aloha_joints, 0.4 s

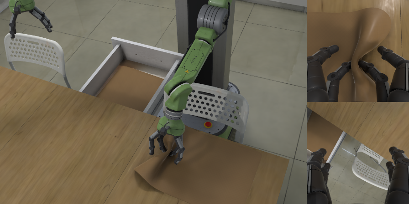R joints 37 23 65 25 134 141 147, 539 -493 1039, 12 9 -99, 57 -82 0, 126, tips 18 -74 147, 18 74 147, -18 74 147, -18 -74 147. L joints -2 25 22 35 15 -60 109, 721 175 787, 50 -1 -87, 0 -100 1, 80, tips 18 49 147, 18 -48 147, -18 -9 146, -18 8 146. Torso joints 744. Camera 1365 556 1904, -57 -36 -74, -44 89 -9
[-0.040, 0.433, 0.381, 0.604, 0.264, -1.043, 1.899, 0.64, 0.018, 0.049, 0.147, 0.018, -0.048, 0.147, -0.018, -0.009, 0.146, -0.018, 0.008, 0.146, 0.639, 0.396, 1.141, 0.428, 2.333, 2.467, 2.566, 1.00, 0.018, -0.074, 0.147, 0.018, 0.074, 0.147, -0.018, 0.074, 0.147, -0.018, -0.074, 0.147, 0.744]

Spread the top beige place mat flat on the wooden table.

[-0.039, 0.434, 0.375, 0.602, 0.261, -1.032, 1.894, 0.60, 0.018, 0.044, 0.147, 0.018, -0.044, 0.147, -0.018, -0.025, 0.145, -0.018, 0.025, 0.145, 0.638, 0.398, 1.140, 0.427, 2.333, 2.467, 2.566, 1.00, 0.018, -0.074, 0.147, 0.018, 0.074, 0.147, -0.018, 0.074, 0.147, -0.018, -0.074, 0.147, 0.743]
